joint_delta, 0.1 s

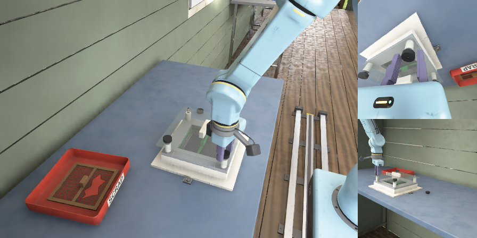R joints -9 23 -6 130 -3 32 8, 431 28 97, -1 0 -100, 30 95 0, 35. Torso joints 487. Base. Camera 337 546 585, 31 -75 -58, -92 -38 0

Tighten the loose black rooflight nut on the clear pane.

R561492578516433490285500 B500500500
